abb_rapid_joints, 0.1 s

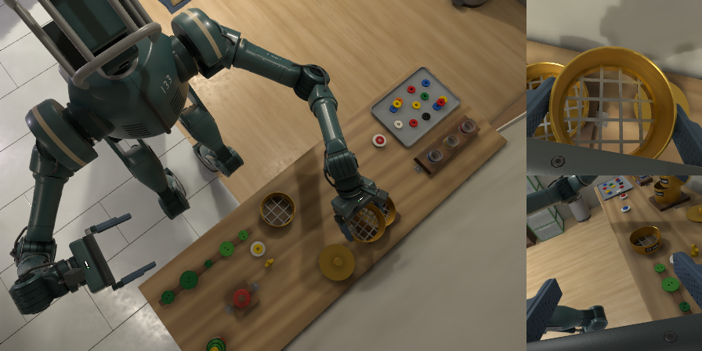R joints 42 50 1 111 -58 89 -24, 392 -209 271, 11 93 -36, 98 -15 -9, 110. L joints 73 36 -53 78 -133 75 32, 689 253 132, 68 -2 -73, 0 -100 2, 104. Torso joints 266. Base. Camera 620 -41 1047, -21 18 -96, 63 77 0
T_ROB_R: MoveAbsJ [42.0,50.2,1.2,111.3,-58.5,89.1,-23.7], vmax, fine, tool0;
T_ROB_R: g_MoveTo 110.0;
T_ROB_L: MoveAbsJ [73.1,35.6,-53.3,77.9,-132.6,75.2,32.4], vmax, fine, tool0;
T_ROB_L: g_MoveTo 103.6;
Set_torso [266.5];
Set_base [0.0,0.0,0.0];

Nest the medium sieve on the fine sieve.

T_ROB_R: MoveAbsJ [42.0,50.2,1.2,111.4,-58.5,89.1,-23.6], vmax, fine, tool0;
T_ROB_L: MoveAbsJ [73.5,39.6,-52.2,78.3,-132.9,76.6,33.7], vmax, fine, tool0;
T_ROB_L: g_MoveTo 90.0;
Set_base [-0.1,0.0,0.0];
